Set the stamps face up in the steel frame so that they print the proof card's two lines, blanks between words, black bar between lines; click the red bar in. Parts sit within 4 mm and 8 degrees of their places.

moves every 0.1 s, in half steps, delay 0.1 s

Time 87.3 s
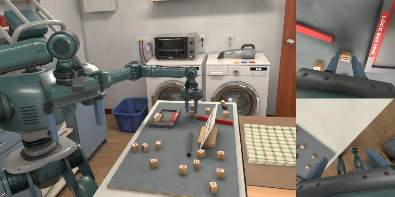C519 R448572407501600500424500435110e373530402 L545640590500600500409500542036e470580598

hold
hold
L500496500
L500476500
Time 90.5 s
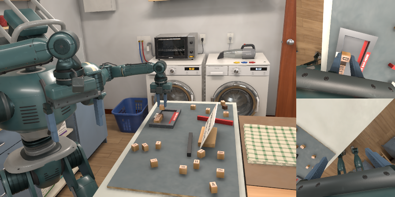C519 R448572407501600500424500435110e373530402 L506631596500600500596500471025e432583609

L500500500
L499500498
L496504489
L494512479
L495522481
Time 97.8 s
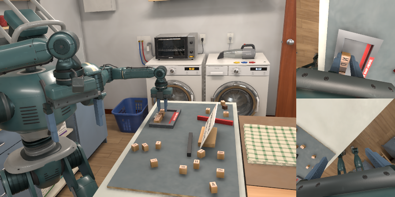C519 R448572407501600500424500435110e373530402 L507638597500600501596500470025e432584609

L497504497
L499502498500500500510
L500502500500500500506
L500500500
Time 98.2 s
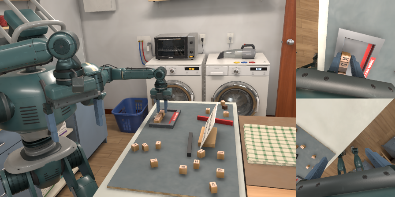C519 R448572407501600500424500435110e373530402 L507639596501600501596500470033e432585609

hold
L500496500
L500478500e500500500
L501462497
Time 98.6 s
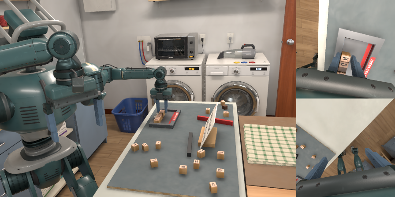C519 R448572407501600500424500435110e373530402 L507638596501600501596500470031e432585609

L502466489500504500500
L505480474500506500505
L511488449500512500500
L517488425500516500500
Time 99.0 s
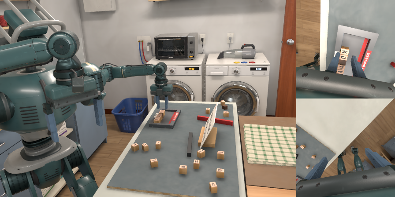C519 R448572407501600500424500435110e373530402 L507632593501600501595500468036e433583609

L522490400499522503500e556498496
L525492384499526503500e573504490
L526492375498526501500
L526492375499526498500
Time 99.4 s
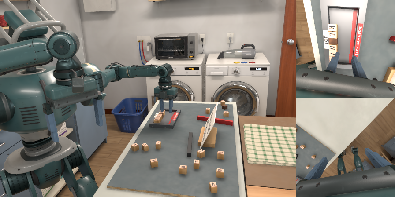C519 R448572407501600500424500435110e373531402 L512630571500600501588500452036e444583608

L524496378500526500500
L526496377498528501500e600490460
L526496375498528501500e601492451
L526496377498528501500e598490444
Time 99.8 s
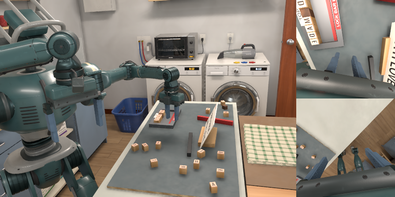C519 R448572407501600500424500435110e373530402 L517629545500600501577500436036e463580602

L526496377500526500500
L526498377500526500500
L526500375498528501500
L526500375498528501500
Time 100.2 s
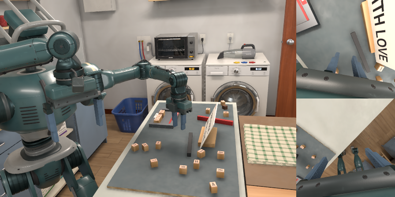C519 R448572407501600500424500435110e373530402 L522628519500600501563501423036e484577588

L527500374497528499500
L528502376499526498500
L528504376499526498500
L526506377498528501500e544482383
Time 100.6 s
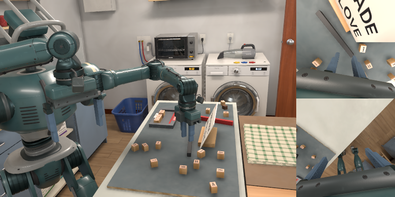C519 R448572407501600500424500435110e373530402 L527629493500600501547501412036e500573567

L526506377498528501500
L528504376499528498500
L526508377499526498500
L528508376497526499500
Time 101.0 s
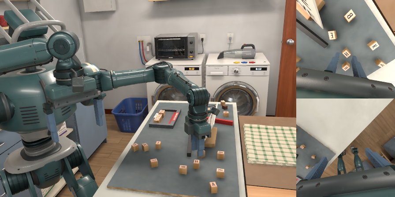C519 R448572407501600500424500435110e373530402 L532630467500600501528501404036e507571541

L527508379497526499500
L526508388499526498500
L521506409499522498500
L517504432499516498500
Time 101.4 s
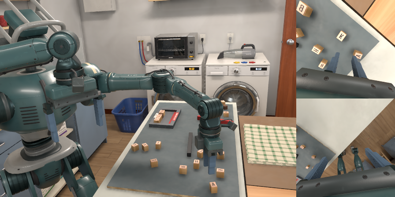C519 R448572407501600500424500435110e373530402 L537631442499600500510500400036e506573513

L512502459499508498500
L507502480499504498500
hold
hold
